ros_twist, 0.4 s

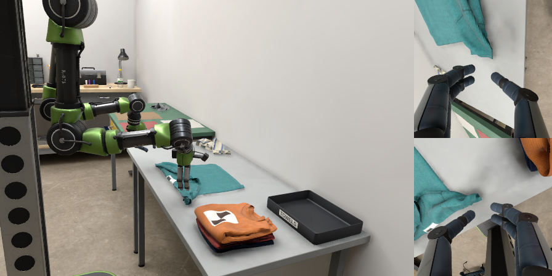R 429 -242 902, 8 9 -99, -50 -86 -12, 27, tips 0 -23 145, 12 22 146, -12 22 146. L 415 227 902, 56 0 -83, -79 31 -53, 28, tips 0 23 146, 12 -22 147, -12 -22 147. Base. Camera 45 -1235 1372, 41 87 -27, 91 -41 5

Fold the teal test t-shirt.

right_twist: {linear: {x: 0.032, y: 0.044, z: -0.008}, angular: {x: -0.06, y: -0.06, z: 0.44}}
right_gripper: {position: 0.028}
right_thumb: {thumb_x: 0.000, thumb_y: 0.000, thumb_z: 0.000}
right_index: {index_x: 0.000, index_y: 0.000, index_z: 0.000}
right_middle: {middle_x: 0.000, middle_y: 0.000, middle_z: 0.000}
left_twist: {linear: {x: 0.036, y: -0.061, z: -0.006}, angular: {x: -0.30, y: 0.08, z: 0.43}}
left_gripper: {position: 0.030}
left_thumb: {thumb_x: 0.000, thumb_y: 0.003, thumb_z: 0.000}
left_index: {index_x: 0.000, index_y: -0.003, index_z: 0.001}
left_middle: {middle_x: 0.000, middle_y: -0.003, middle_z: 0.000}
cmd_vel: {linear: {x: 0.000, y: 0.000}, angular: {z: 0.000}}
